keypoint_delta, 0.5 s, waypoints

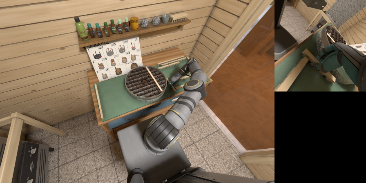R 282 682 515, -7 100 -3, -92 -7 -38, 8, tips 13 28 104, 20 49 105, 6 49 105. Base. Head -22 56. Camera 720, 0 83 55, 100 0 0

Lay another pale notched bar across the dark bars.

R490442499493500497508501503t501514495i498493498m499492497
